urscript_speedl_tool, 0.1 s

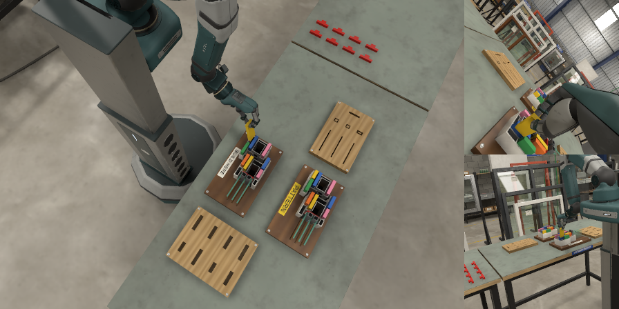R 76 943 452, 21 94 -28, 85 -31 -42, 6, tips 16 35 124, 21 56 126, 4 56 126. Base. Camera 1960, 2 94 33, 100 -2 0

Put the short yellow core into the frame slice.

speedl(in_tool([0.001, -0.020, 0.012, -0.02, 0.01, -0.01]), a=5)
rq_move(255)
set_thumb([0.000, 0.000, 0.000])
set_index([0.000, 0.000, 0.000])
set_middle([0.000, 0.000, 0.000])
set_base([0.000, 0.000, 0.00])
